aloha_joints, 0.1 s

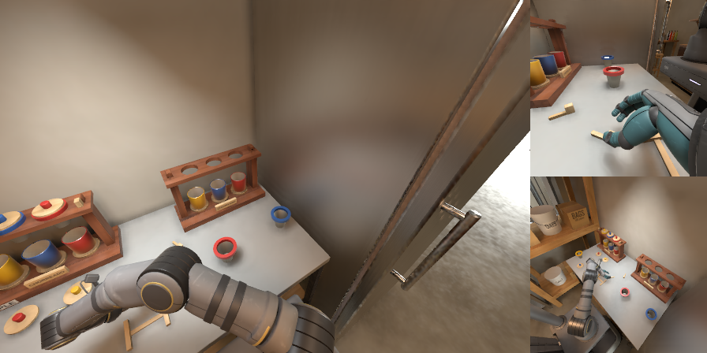R joints -36 63 27 69 119 -102 28, 446 243 58, 63 -33 -71, -46 -89 0, 28, tips 13 19 104, 20 59 105, 5 59 105. Torso joints 586. Base. Camera 12 113 710, 66 -43 -62, -54 -84 0
[-0.629, 1.103, 0.473, 1.203, 2.072, -1.772, 0.493, 0.35, 0.013, 0.019, 0.104, 0.020, 0.059, 0.105, 0.005, 0.059, 0.105, 0.586, 0.000, 0.000, 0.000]

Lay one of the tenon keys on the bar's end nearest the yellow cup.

[-0.632, 1.121, 0.469, 1.191, 2.068, -1.765, 0.495, 0.35, 0.013, 0.019, 0.104, 0.020, 0.060, 0.105, 0.005, 0.059, 0.105, 0.586, 0.000, 0.000, 0.000]
